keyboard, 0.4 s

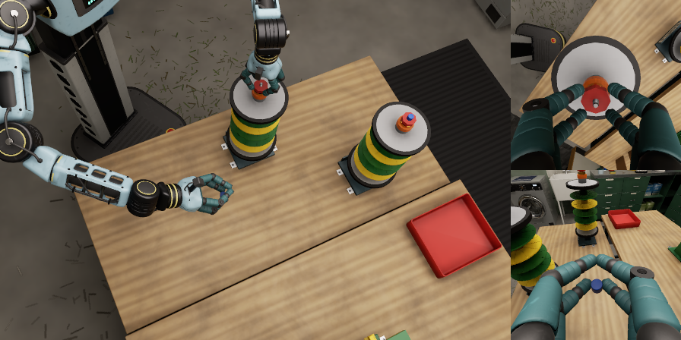R 20 1215 411, 87 44 24, 27 0 -96, 0, tips 19 -6 130, 19 7 130, -19 15 131, -19 -13 131. L 111 1157 702, 0 100 0, 92 0 -40, 28, tips 21 22 130, 19 -22 131, -19 -20 130, -19 21 131. Base. Camera 1589, 8 93 36, 100 -8 0

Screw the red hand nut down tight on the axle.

R> d23 r28 w79 q13 L> d30 r23 w34 z9 thumb -1 0 0
